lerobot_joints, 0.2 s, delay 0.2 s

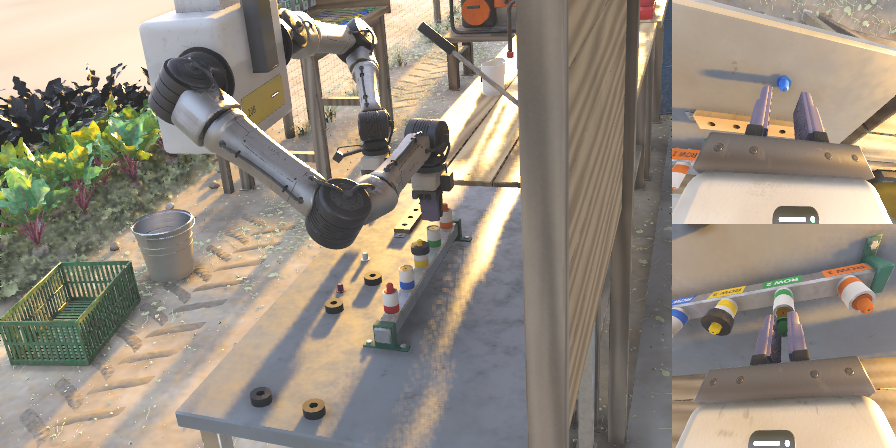R joints 53 12 -75 99 55 -100 81, 433 27 130, 0 0 -100, 5 100 0, 12. L joints 27 78 -82 136 40 -66 66, 214 332 55, -1 0 -100, 5 100 0, 30. Torso joints 423. Camera 855 -1532 837, -35 85 -40, 94 33 -12
{"right_j1.pos": 53.2, "right_j2.pos": 12.4, "right_j3.pos": -74.9, "right_j4.pos": 98.8, "right_j5.pos": 55.2, "right_j6.pos": -100.0, "right_j7.pos": 81.3, "right_grip.pos": 13, "left_j1.pos": 27.0, "left_j2.pos": 77.6, "left_j3.pos": -81.7, "left_j4.pos": 136.1, "left_j5.pos": 39.5, "left_j6.pos": -65.5, "left_j7.pos": 66.4, "left_grip.pos": 31, "t1.pos": 423.1}

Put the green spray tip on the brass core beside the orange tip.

{"right_j1.pos": 52.5, "right_j2.pos": 12.4, "right_j3.pos": -75.4, "right_j4.pos": 98.0, "right_j5.pos": 54.4, "right_j6.pos": -99.0, "right_j7.pos": 80.7, "right_grip.pos": 9, "left_j1.pos": 25.8, "left_j2.pos": 75.8, "left_j3.pos": -82.2, "left_j4.pos": 133.2, "left_j5.pos": 37.9, "left_j6.pos": -64.1, "left_j7.pos": 66.4, "left_grip.pos": 31, "t1.pos": 423.1}
